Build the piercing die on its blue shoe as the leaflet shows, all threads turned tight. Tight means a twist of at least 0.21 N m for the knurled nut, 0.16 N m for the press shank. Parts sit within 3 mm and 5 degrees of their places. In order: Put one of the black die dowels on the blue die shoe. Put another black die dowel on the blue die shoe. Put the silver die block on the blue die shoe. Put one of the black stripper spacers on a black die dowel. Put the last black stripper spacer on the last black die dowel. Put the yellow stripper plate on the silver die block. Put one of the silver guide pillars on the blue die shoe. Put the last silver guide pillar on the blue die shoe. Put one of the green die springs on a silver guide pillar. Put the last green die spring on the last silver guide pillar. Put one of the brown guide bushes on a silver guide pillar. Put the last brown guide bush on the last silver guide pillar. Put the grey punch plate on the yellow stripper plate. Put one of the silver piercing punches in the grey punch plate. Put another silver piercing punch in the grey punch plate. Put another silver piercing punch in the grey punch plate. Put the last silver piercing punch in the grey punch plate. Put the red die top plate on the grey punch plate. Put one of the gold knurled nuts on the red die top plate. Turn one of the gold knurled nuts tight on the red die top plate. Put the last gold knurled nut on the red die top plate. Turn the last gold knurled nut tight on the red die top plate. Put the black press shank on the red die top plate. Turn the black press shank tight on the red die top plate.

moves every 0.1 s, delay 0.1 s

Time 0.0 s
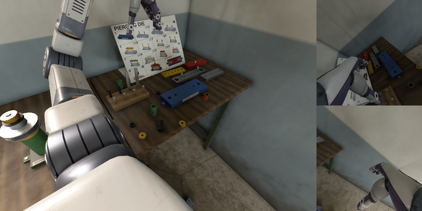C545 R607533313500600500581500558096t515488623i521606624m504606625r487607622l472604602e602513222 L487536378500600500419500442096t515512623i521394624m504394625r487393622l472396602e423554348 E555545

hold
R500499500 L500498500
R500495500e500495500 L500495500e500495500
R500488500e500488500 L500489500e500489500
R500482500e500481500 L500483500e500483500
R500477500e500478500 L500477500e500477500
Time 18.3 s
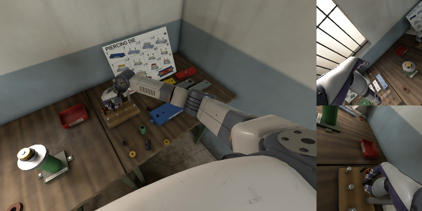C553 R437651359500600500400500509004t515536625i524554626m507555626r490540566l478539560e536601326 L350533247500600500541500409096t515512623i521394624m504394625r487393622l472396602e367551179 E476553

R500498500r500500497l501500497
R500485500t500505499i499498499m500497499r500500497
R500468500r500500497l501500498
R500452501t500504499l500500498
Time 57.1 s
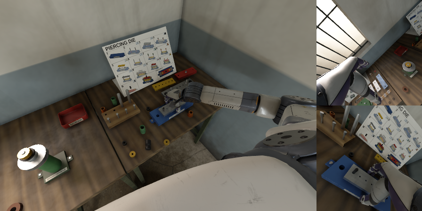C553 R518653364501600500442501582070t515504624i524589626m506589626r490540565l479539560e606589309 L350533247500600500541500409096t515512623i521394624m504394625r487393622l472396602e367551179 E476553

R483471501500488500500m500501500
R474482501500481500500
R470491501500478500500
R470495502499478501500
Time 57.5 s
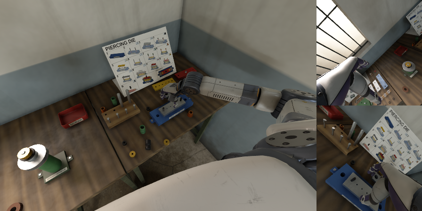C553 R512644364501600500429500570070t515504624i524589626m506589626r490540566l479539560e604586312 L350533247500600500541500409096t515512623i521394624m504394625r487393622l472396602e367551179 E476553

R469497501499478501500
R470497501500478501500
R470497501500478500500
R470496502500478500500
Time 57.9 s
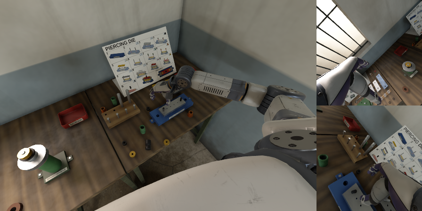C553 R500642365500600500412500547070t515504624i524589626m506590626r490540566l479539560e597588318 L350533247500600500541500409096t515512623i521394624m504394625r487393622l472396602e367551179 E476553

R469497502500478500500
R471505501500479501500
R473519501500480501500
R479531500500485500500e473512506
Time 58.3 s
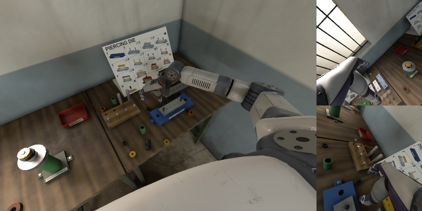C553 R489643365500600500402500520070t515504624i524589626m506590626r490540566l479539560e586590324 L350533247500600500541500409096t515512623i521394624m504394625r487393622l472396602e367551179 E476553

R488535501500492500500e481512502
R496529500500497500500
R500517500
hold
